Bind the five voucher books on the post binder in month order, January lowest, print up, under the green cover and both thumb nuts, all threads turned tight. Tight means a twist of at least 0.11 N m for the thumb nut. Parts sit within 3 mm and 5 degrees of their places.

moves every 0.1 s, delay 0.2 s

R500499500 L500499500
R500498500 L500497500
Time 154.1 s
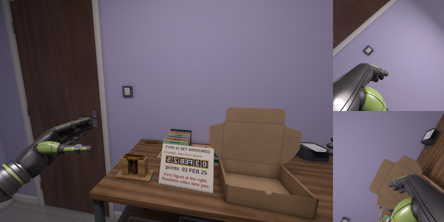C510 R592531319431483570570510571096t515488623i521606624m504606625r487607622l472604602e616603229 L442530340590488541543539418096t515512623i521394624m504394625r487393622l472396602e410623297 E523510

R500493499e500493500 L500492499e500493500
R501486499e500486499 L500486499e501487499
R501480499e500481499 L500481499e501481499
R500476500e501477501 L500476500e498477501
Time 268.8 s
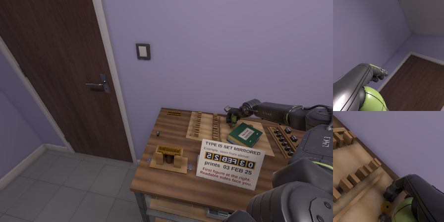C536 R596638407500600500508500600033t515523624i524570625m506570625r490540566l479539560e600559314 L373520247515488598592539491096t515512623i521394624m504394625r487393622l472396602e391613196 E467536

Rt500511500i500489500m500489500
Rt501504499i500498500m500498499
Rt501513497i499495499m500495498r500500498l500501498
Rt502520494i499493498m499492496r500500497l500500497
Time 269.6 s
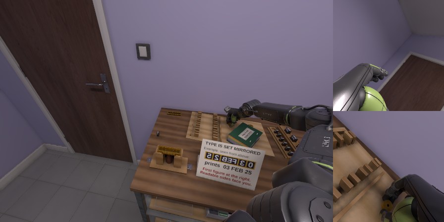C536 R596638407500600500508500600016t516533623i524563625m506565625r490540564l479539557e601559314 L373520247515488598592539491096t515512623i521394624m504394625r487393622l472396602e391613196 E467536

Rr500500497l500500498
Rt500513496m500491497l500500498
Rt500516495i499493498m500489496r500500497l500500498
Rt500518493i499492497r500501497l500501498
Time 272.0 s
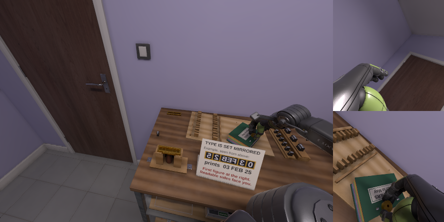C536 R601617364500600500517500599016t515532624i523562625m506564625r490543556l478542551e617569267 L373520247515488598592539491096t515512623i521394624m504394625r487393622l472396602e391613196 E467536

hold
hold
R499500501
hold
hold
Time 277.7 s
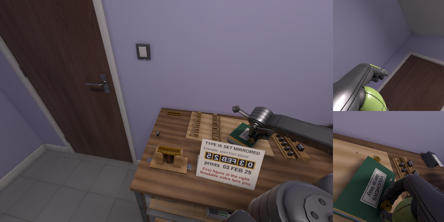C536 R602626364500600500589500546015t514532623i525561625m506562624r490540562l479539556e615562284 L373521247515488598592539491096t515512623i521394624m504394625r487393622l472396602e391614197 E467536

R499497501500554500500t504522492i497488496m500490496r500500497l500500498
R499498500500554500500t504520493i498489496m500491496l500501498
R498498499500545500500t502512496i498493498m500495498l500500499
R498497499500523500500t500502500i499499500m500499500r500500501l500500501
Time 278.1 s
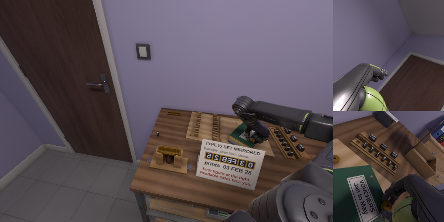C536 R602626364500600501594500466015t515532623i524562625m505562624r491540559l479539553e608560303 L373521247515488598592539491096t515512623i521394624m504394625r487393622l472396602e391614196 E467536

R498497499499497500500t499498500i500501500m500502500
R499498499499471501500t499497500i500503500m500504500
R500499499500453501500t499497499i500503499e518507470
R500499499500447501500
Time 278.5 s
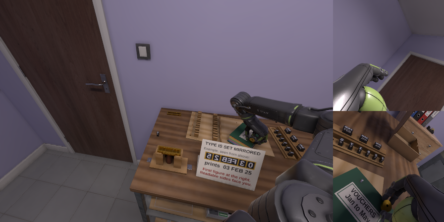C536 R602625364500600500586499449019t515530624i524564626m505564625r491540559l479539554e603559309 L373521247515488598592539491096t515512623i521394624m504394625r487393622l472396602e391614196 E467536

R499499499500446500500t500497500r500500501l500500501e521509455
R499499499500446500500i500501500m501500500r500500502l500500502
R499500499499446501500t501498501l501499502e516506450
R500500499499446500500i500501501m501501501r500500502l501499503
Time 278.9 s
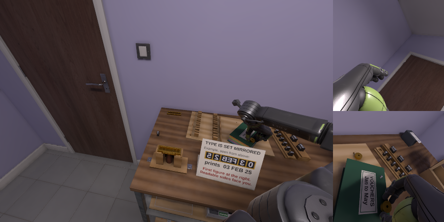C536 R602625364500600500596500526025t514527623i524567625m505567624r491540560l479539554e612561294 L373520247515488598592539491096t515512623i521394624m504394625r487393622l472396602e391613196 E467536

R499499499500447501500r500500502
R499500498500449501500l500500502
R500501499500456501500i499501500r500500502e502472483 Le500500501
R501500501501475501500r500500502l500500502
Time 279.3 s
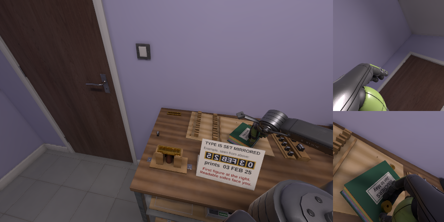C536 R602625364500600499547501588027t515525624i524568626m506568625r491540563l479538557e617561275 L373520247515488598592539491096t515512623i521394624m504394625r487393622l472396602e391613197 E467536

R500499501501492501500
Rr499500502
hold
R500499500t500504501i500495500m500495500
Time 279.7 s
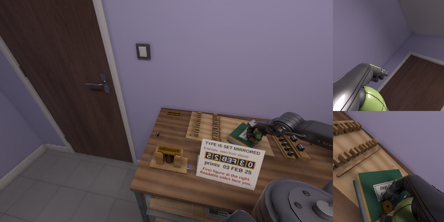C536 R602625364500600500516500599028t515525624i523569625m506568625r491540565l479538559e618554270 L373520247515488598592539491096t515512623i521394624m504394625r487393622l472396602e391613197 E467536

hold
R500499501500501500500t500504500i500495500m500495500
R500499501500502500500i500499500m500499500
R500499500500506500500t501510497i500496499m500496498r500501499l500501499
R499499500499522500500t502520494i499492497m499492496r500500497l500500498e500509507
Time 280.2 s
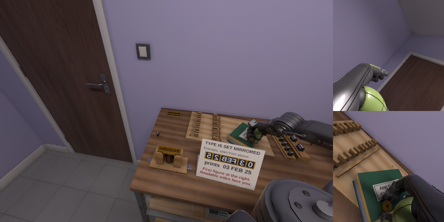C536 R602625364500600500517500599021t515528625i523564626m506564626r490540566l479539559e618554270 L373520247515488598592539491096t515512623i521394624m504394625r487393622l472396602e391613197 E467536

R499499500500537500500t503527490i498488496m499488494l501500497
R499498501501546499500i498488496m499487495r500500497l501501497e496509528
R499498501500552499500i498488496m500487495r500500497l501501497
R499498502500554499500t502524491r500500497
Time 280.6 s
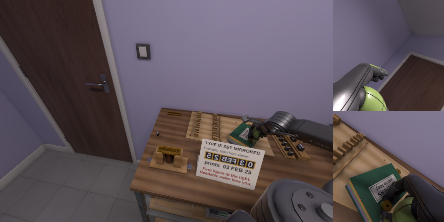C536 R602625364499600500547501589016t515531624i523562625m506563625r490540564l479539558e617557274 L373520247515488598592539491096t515512623i521394624m504394625r487393622l472396602e391613197 E467536

R499498501500554499500t502523492i498489497m500488495r500500497l500500498
R499498501500554499500t502521493i499491497m500489496r500501497l500500498
R499498500500555499500t502518494i499492497m500491496l500500498
R499498500500555499500t502516495i499494498m500492497r500501498l500501498
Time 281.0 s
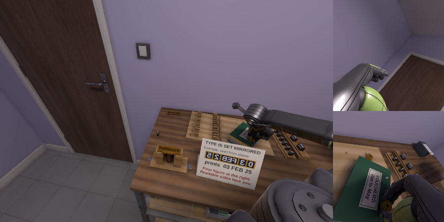C536 R602625364500600500596500529016t515531624i523561625m506563625r490540560l479540554e613558292 L373520247515488598592539491096t515512623i521394624m504394625r487393622l472396602e390613196 E467536

R498498500500553500500t502513496i499495498m500493497
R498498500500537500500t501506499i500498500m500497499
R498498499499514500500t500499500i500499500m500499500r500500501l500499501
R499498499499485501500t500497500i500502500m500502500l500499501
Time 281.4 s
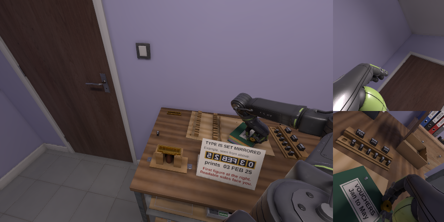C536 R602625364500600501586500450017t514531624i524562625m506564626r490541557l478541552e604558308 L373520247515488598592539491096t515512623i521394624m504394625r487393622l472396602e390613196 E467536

R500498499500461501500t500496500i500504500m500504500
R500498499500449501500t500495500i500505500m500505499r500500502l500500502e520501467 Le501500500
R500499499500446500500t501496500m500503499r500498503l501499504
R499500499500446500500t501498500r500499506l501500503
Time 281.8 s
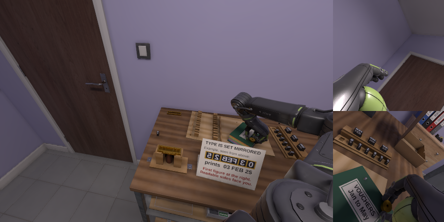C536 R602624364500600500593500464022t514528624i524564625m507566626r490541558l478540553e606558306 L373520247515488598592539491096t515512623i521394624m504394625r487393622l472396602e390613196 E467536

R500500499499447500500e517501453
R500499499499447501500l500500502
R499500499500446501500
R500500499500448501500r500501502e508493461
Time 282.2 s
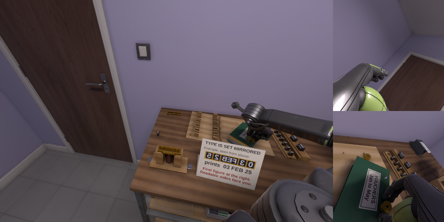C536 R602625364500600499590500543029t515525624i524568626m507569625r490539564l479539556e614559288 L373520247515488598592539491096t515512623i521394624m504394625r487393622l472396602e391613197 E467536

R500500498500451501500l500500502e503478474
R501500499500462501500e500468489
R501499500501482501500
hold
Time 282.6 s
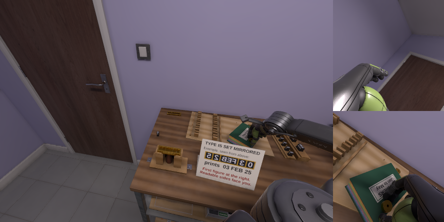C536 R602626364500600499533501595029t515525624i524568626m507569625r490540566l478539558e617554273 L373521247515488598592539491096t515512623i521394624m504394625r487393622l472396602e391614197 E467536

R499499501500500500500
hold
hold
R500499500t500505500i500494500m500496500
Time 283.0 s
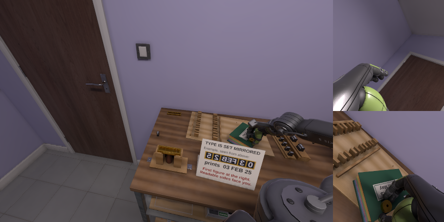C536 R602625364500600500517500599029t515525624i524568626m507569625r490541566l478539559e617549272 L373520247515488598592539491096t515512623i521394624m504394625r487393622l472396602e391613197 E467536

R500499501500501500500
R500499501500502500500i500494500m500496500
R500499500500505500500t500504500m500496500
R499500500500519500500t501507498i499496498m500498499r500500499e500509505
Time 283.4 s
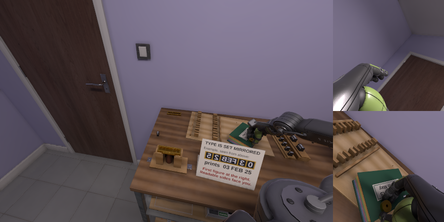C536 R603625364500600500518500598021t515528624i524563626m506566625r490541566l478539559e617549272 L373520247515488598592539491096t515512623i521394624m504394625r487393622l472396602e391613197 E467536

R499499500500536500500t502522493i498489496m499492497r500500497l501500498
R499499501500546499500t505533485i497483493m499487493e497514525
R499498502500551499500t505529488m499488495r500500497l501501497
R499498502501554499500i497483494r500500497
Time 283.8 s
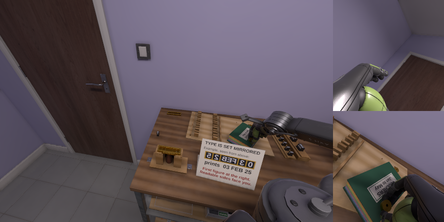C536 R602625364499600500553501585016t514531624i524562625m506562624r490541565l479539558e617552275 L373520247515488598592539491096t515512623i521394624m504394625r487393622l472396602e391613197 E467536

R499498502501555499500t506527489l501500498
R499498501500555499500t506525490i497485495m500491496r500500497l500500498
R499498501499555499500t506521492i497487496m500492497r500500497l500500498
R498498500499554499500t505518494i497489497m500494498l500500498
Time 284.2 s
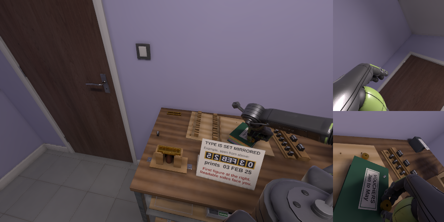C536 R602625364499600501595500530015t513532624i525562625m506561624r490541562l479540556e613556292 L373520247515488598592539491096t515512623i521394624m504394625r487393622l472396602e391613197 E467536

R498498500500554499500t505515495i498490497m500495498r500500498
R498498500500540500500t502507498i499495498m500497499r500500499
Rt499500500i501499500m500500499r500500501l500500501
R499498499500488501500t499497500i500501499m500502499
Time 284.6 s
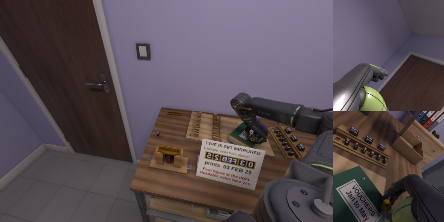C536 R602625364501600500583499444016t514532624i524563626m506562624r491540559l479540553e604558308 L373520247515488598592539491096t515512623i521394624m504394625r487393622l472396602e391613196 E467536

R500498499500463501500t499496500i500503500m500504500
R500498499500449500500t500495500i500503499m500504500e519498469 Le501500500
R500498499500446500500
R499500499500446501500i500502500m500501500r500500502l500500502
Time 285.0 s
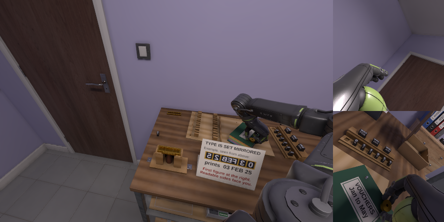C536 R602625364500600500595500470022t513528624i524566626m506565624r491540560l479540554e606558307 L373520247515488598592539491096t515512623i521394624m504394625r487393622l472396602e391613196 E467536

R500500499499446500500t501499500l500500503e518494456
R500499499500446500500i499501500m500500501
R500499499500446501500m500501501r500500502e512493454
R500499499500449501500l500500502
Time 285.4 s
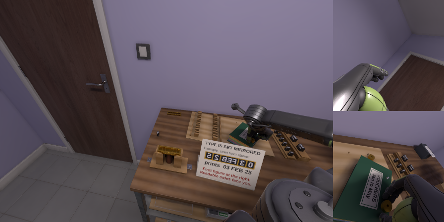C536 R602625364500600500586500550027t514526624i525568626m506567624r491540562l478540557e614556289 L373520247515488598592539491096t515512623i521394624m504394625r487393622l472396602e391613197 E467536

R500501498500452501500r500500502e502479477
R501500499500460501500t501504500i500496500m500495500r499500503l501499502e498468491
R501499500500479501500
Rt501503501i500495500m501500500
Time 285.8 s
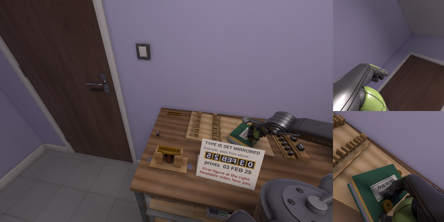C536 R602625364500600500535500594028t514525624i524569625m506568625r491540563l478540558e617550274 L373520247515488598592539491096t515512623i521394624m504394625r487393622l472396602e391613197 E467536

R500500501500501500500t500503501i500495500r500500501
R499500500500507500500t500503501m500502500
R499500499500524500500t500505498i499498499m500495499e501513505
R499500500500539500500t502518493i498492496m499488496r500500498l500500498
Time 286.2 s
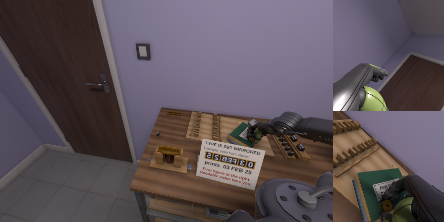C536 R603625364500600500519500598021t515529625i524564626m507567625r490540566l479539560e616545274 L373520247515488598592539491096t515512623i521394624m504394625r487393622l472396602e391613196 E467536

R500499501500548499500t504526489i497486495m499484494r500500497
R500499501500553499500t503526489i498485495l501500497e493513536
R500498500500555499500t503528488i498484495m500485494r500500497
R500498500500554499500i498486495m500487494r500500497l501501497
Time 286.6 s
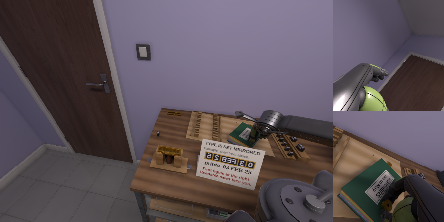C536 R602626364500600500571500570015t515533623i523563625m506564625r490540564l479539558e616551280 L373521247515488598592539491096t515512623i521394624m504394625r487393622l472396602e391614197 E467536

R499498500500554499500t502526489i497487495
R499498499500555499500t502523491i497489496m499489495r500500497l500500498
R499498499500555499500t502519493i498490497m500490496l500500498
R499498498500552500500t501516494i499492497m500492496
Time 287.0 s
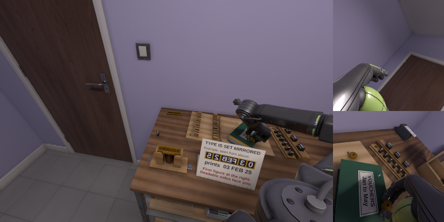C536 R602625364500600501600500495015t515533623i524562625m506564625r490540561l479540555e610555298 L373520247515488598592539491096t515512623i521394624m504394625r487393622l472396602e390613196 E467536

R498498498500534500500t500507498i499496499m500496499l500501500
R498498498500510500500t500499500i499500500m500501500r500500501l500500501
R499498498500482500500t500497500i499502500m500502500
R500498498500459500500t500496500i500504500m500504500
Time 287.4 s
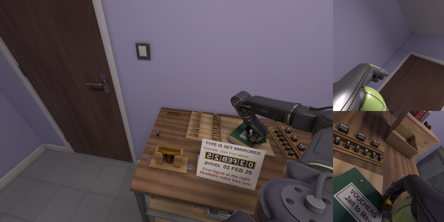C536 R602625364500600500579500438017t515532623i524563625m506565625r490540559l479540554e603558310 L373520247515488598592539491096t515512623i521394624m504394625r487393622l472396602e390613196 E467536

R500498499500448500500r500500501e520493468 Le501500500
R500499499500446500500i500501500m500501500
R500500500500446501500t500499500
R501499499499446501500t500498501i500501500r500500502l500500502e517491457
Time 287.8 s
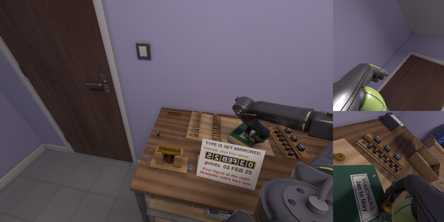C536 R602625364500600500600500495024t515528624i524567625m506568625r490540560l478540555e608557303 L373520247515488598592539491096t515512623i521394624m504394625r487393622l472396602e391613196 E467536

R500499499500445501500i500501500
R500499499501446501500r500500502
R500500499500450500500t500499500r500500502l501500502e507488464
R499500499500454501500
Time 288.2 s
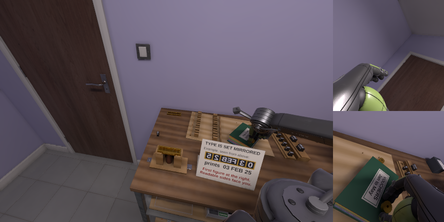C536 R602626364500600499572500570026t515526624i524568625m506568625r490539562l478540556e615553284 L373521247515488598592539491096t515512623i521394624m504394625r487393622l472396602e391614197 E467536

R500500499500463501500e498478492
R500500500501480501500
R500500501
R500500501500500500500
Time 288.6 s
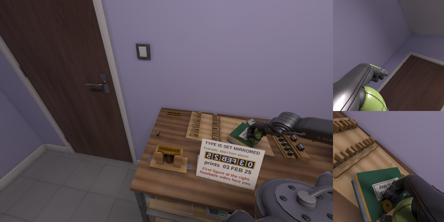C536 R603625364501600500518500598027t515526624i524568625m506568625r490539564l479540558e616545275 L373520247515488598592539491096t515512623i521394624m504394625r487393622l472396602e391613197 E467536

hold
Ri500501500
Rt500505500i500496500m501495500r500501502l500500502
R500500501500501500500
Rt500505500m500495500
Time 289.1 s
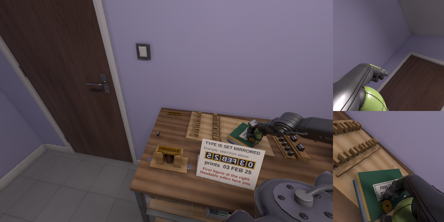C536 R603625364500600500517500599027t515525624i524567625m506568625r490539564l479540558e616544275 L373520247515488598592539491096t515512623i521394624m504394625r487393622l472396602e391613197 E467536

R500500501500502500500t500504499m500499499
R499500501500509500500t502518495i499493498m499493497r500500498l500500498
R499500500499525500500t503530488i498487495m499487494r500500497e501514506
R499499501500540499500t504532486i498486494m499486493l501500497
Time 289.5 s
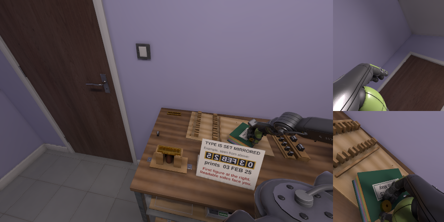C536 R603625365500600500518500598020t515528625i524564625m506563625r490540566l479540560e616544275 L373520247515488598592539491096t515512623i521394624m504394625r487393622l472396602e391613197 E467536

R499499502501548499500t505530488i498485495m500486494r500500497e497516525
R499498502501553499500t505528488r500500497l501500498
R499498502500555499500t505527489i498486496m500487495l500500498
R499498502500555499500t504524491i498488496m499489495r499500497l500500498
